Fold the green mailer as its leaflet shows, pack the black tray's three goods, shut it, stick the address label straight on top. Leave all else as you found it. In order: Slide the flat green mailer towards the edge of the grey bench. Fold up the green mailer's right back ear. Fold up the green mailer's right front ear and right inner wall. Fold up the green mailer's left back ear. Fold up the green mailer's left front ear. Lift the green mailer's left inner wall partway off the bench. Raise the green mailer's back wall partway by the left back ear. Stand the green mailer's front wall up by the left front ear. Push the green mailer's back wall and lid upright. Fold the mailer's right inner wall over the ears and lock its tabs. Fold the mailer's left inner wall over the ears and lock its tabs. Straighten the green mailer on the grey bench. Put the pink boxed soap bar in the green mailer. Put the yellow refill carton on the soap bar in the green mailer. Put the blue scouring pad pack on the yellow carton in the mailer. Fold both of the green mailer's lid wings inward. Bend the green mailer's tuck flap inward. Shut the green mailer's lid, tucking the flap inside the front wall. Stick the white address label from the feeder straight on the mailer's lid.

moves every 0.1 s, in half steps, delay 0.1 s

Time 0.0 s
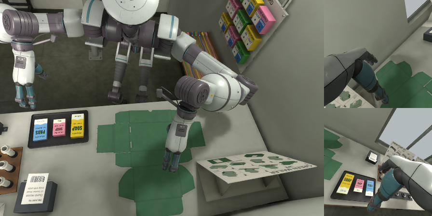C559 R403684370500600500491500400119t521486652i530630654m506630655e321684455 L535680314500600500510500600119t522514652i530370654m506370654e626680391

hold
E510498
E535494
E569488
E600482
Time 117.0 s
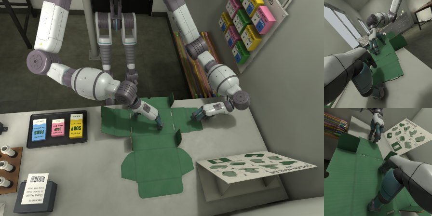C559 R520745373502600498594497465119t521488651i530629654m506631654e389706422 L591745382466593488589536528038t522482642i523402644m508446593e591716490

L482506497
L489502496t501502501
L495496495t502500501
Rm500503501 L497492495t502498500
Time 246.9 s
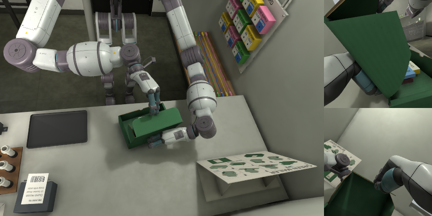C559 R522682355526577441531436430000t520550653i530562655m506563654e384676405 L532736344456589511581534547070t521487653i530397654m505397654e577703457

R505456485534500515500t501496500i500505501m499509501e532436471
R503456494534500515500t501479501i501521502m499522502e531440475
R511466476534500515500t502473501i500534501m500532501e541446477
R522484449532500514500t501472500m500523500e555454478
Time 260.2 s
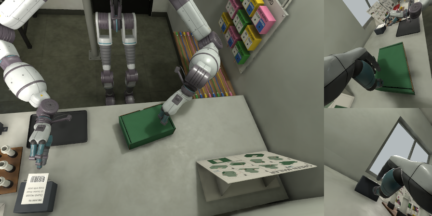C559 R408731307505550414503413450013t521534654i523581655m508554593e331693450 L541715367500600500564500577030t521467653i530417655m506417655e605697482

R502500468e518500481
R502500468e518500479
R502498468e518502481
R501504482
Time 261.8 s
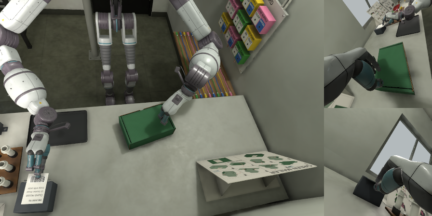C559 R408730298505550413503413450000t521546654i524570655m508554593e337694445 L541715368500600500564500577030t521467653i530417655m506417655e604697482

Rt500504498i500496498m500500499
Rt500507497i501493497m500500496
Rt501509496i502490496
Rm500500496
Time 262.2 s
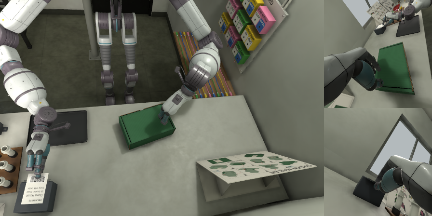C559 R408730298505550413503413450000t521549653i524569655m508554591e337694445 L541715368500600500564500577030t521467653i530417655m506417655e604697482

Rm500500496
Ri501491497m501500496
Rm501500496
Rt501507498m500500496
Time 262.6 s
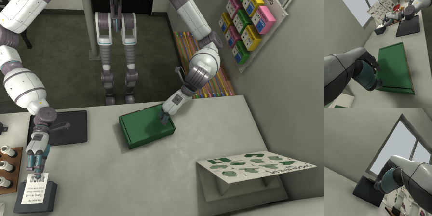C559 R408730297505550413503413450000t522550653i525569655m508555586e337694445 L541715368500600500564500577030t521467653i530417655m506417655e604697482

hold
Rm500500496
hold
hold
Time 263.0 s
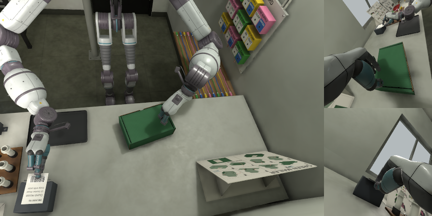C559 R408730297505550413503413450000t522550653i524569655m509555582e337694445 L541715368500600500564500577030t521467653i530417655m506417655e604697482

R500498502m500501498
R500492502
R501486506
R500482508
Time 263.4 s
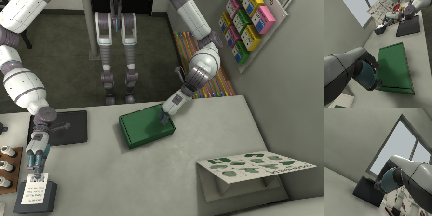C559 R408730297505550413503413450000t522550653i524569655m509556579e337694445 L541715367500600500564500577030t521467653i530417655m506417655e604697482

R500474512i502490497
R500466512
R499456514
R499444514e473468505
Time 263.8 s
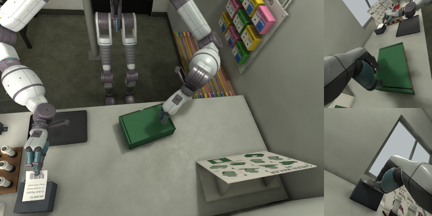C559 R408724300505550413503413450000t522551652i525567655m509556578e334691446 L541715368500600500564500577030t521467653i530417655m506417655e604697482

R499426514e471460503
R500420512e473460503
R499448508
R500482502
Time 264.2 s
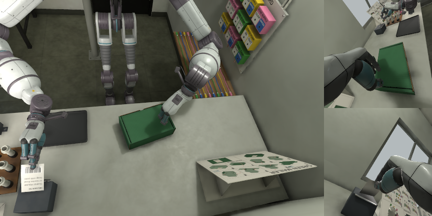C559 R408710303505550413503413450000t522551652i525566655m509556578e328684447 L541715367500600500564500577030t521467653i530417655m506417655e604697482

hold
R500500498
hold
hold
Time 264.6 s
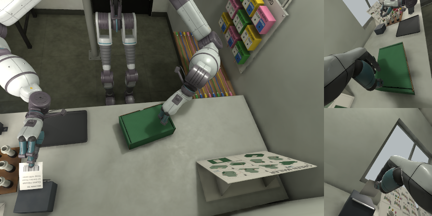C559 R408707303505550414503413450000t522551652i525566655m509556578e327683447 L541715367500600500564500577030t521467653i530417655m506417655e604697482

R500498502
R498498502
R498500502
hold
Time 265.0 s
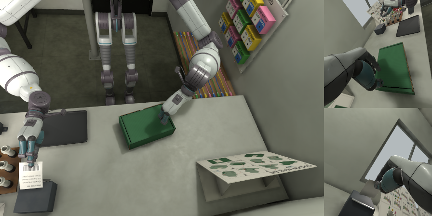C559 R408707303505550413503413450000t522551652i525566655m509556578e327683447 L541715368500600500564500577030t521467653i530417655m506417655e604697482

hold
hold
R533496518500496498500
R566494539503490494500
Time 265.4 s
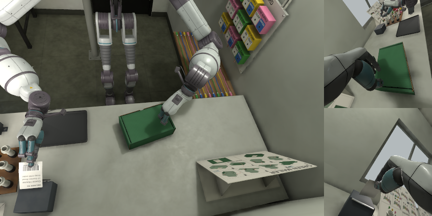C559 R408707303505550414503413450000t522551652i525566655m509556578e327683447 L541715368500600500564500577030t521467653i530417655m506417655e604697482

R580494550503488493500e504506499
R579492547503488493500e505504495
R579494547503488494500e509510494
R577496547503488494500e513514494
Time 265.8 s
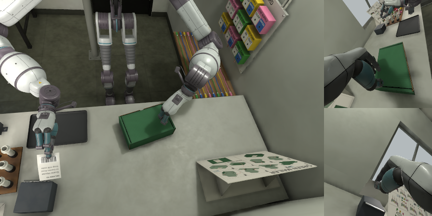C559 R424706313514551415503414449000t522551652i525566655m509556578e328684447 L541715368500600500564500577030t521467653i530417655m506417655e604697482

R577494547503488493500e513514494
R577492545503488493500e516514493
R579494547503488494500e518516491
R577494547503488494500e520516492
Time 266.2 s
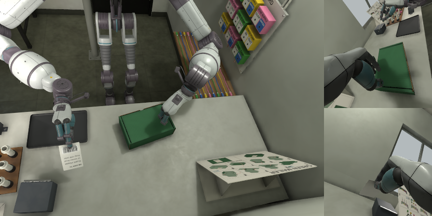C559 R441705323523552418503415447000t522551652i525566655m509556578e331687446 L541715368500600500564500577030t521467653i530417655m506417655e604697482

R577496547503488493500e522518490
R579494545503490493500e527522489
R579498545503494496500e533528486
R581502548e542534483
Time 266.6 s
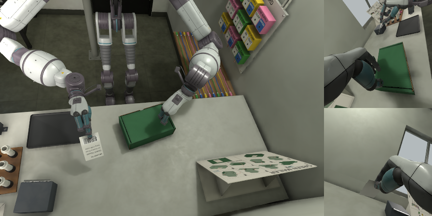C559 R458703334532553422504417445000t522551652i525566655m509556578e336692444 L541715368500600500564500577030t521467653i530417655m506417655e604697482

R581506548500498500500e548538485
R579502545e552538485
R579502547e556538484
R580504550e560540485
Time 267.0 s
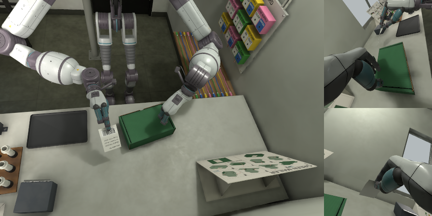C559 R475704344534553422504417445000t522551652i525566655m509556578e346699440 L541715367500600500564500577030t521467653i530417655m506417655e604697482

R581504548e563540488
R581502546e567538488
R581504548e569538491
R579506547e571536491
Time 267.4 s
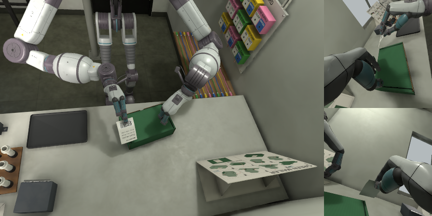C559 R493704354534553422504417445000t522551652i525566655m509556578e360708437 L541715367500600500564500577030t521467653i530417655m506417655e605697482

R579504547e574536494
R575502545e572532497
R548502527e545520498
R517500509e516506499
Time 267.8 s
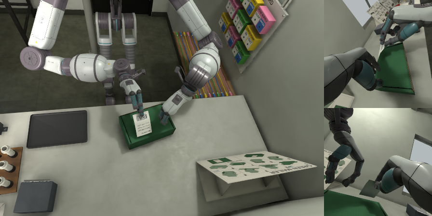C559 R510705365534553422504417445000t522551652i525566655m509556578e376716436 L541715368500600500564500577030t521467653i530417655m506417655e604697482

hold
hold
hold
Rt502506498
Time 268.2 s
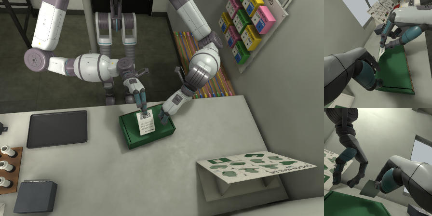C559 R512705366534553422504417445000t522551652i525566655m509556578e378716436 L541715367500600500564500577030t521467653i530417655m506417655e604697482

hold
R500500498
hold
hold
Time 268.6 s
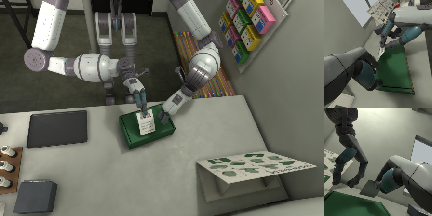C559 R512705366534553422504417445000t522550653i525566655m509556578e378716436 L541715368500600500564500577030t521467653i530417655m506417655e605697482

hold
R500504500
R500510500
R502520498
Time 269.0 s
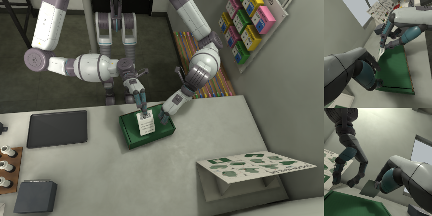C559 R512706365534553422504417445000t522550653i525566655m509556578e378716436 L541715368500600500564500577030t521467653i530417655m506417655e604697482

R503526496
R500526500
R495524507502500500500e493502507 L494500497500504500500t500499500i500501500m500501500
R493524515e490502508 L463504479500516500500t500498500m500502500
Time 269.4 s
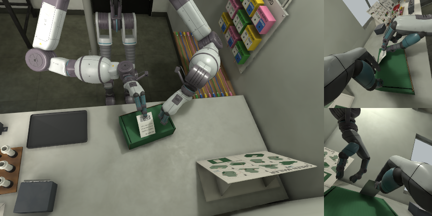C559 R512711365534553423504417445000t522550653i525566655m509556578e378718438 L541715367500600500564500577030t521467653i530417655m506417655e605697482

R490524519502500502500e492504511 L429508458500530500500
R491526517504500503500e491508513 L410514448500536498500
R491524515504500501500e492506513 L412514447500536498500
R493524515e492506513 L428528460500530500500
